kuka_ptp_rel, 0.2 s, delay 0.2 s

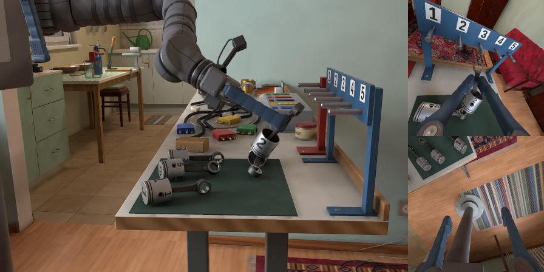R joints 109 37 -84 118 -110 121 -149, 400 -115 1125, 0 0 -100, 19 -98 0, 124. L joints 97 30 -117 92 40 -64 -44, 776 165 996, 89 3 -45, 17 -95 27, 10. Camera 1047 -579 1165, -49 84 -24, 86 50 -2

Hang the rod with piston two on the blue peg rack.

L: PTP_REL {A1 -3.31, A2 -2.35, A3 0.13, A4 -2.37, A5 -1.31, A6 -11.76, A7 4.05}
L: GRIP(0.0)
